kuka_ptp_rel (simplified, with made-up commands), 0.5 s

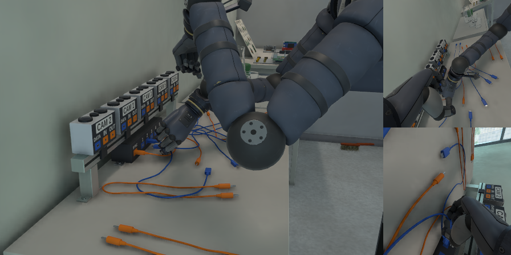R joints 33 16 -59 97 19 -57 -43, 547 29 16, 68 -16 -71, 4 98 -18, 0, tips 18 37 106, 19 54 107, 6 44 65, -10 42 57, -22 41 52. L joints 40 28 -25 125 69 -99 10, 423 85 224, -14 -11 -98, -58 82 -2, 16, tips 18 -25 107, 17 -69 108, 7 -44 74, -10 -40 66, -21 -39 59. Torso joints 724. Base. Camera 237 956 397, 23 -92 -31, -97 -24 1

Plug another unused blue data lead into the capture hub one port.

R: PTP_REL {A1 0.96, A2 -0.64, A3 0.56, A4 -3.23, A5 -0.04, A6 3.14, A7 -0.69}
L: GRIP(16.1)
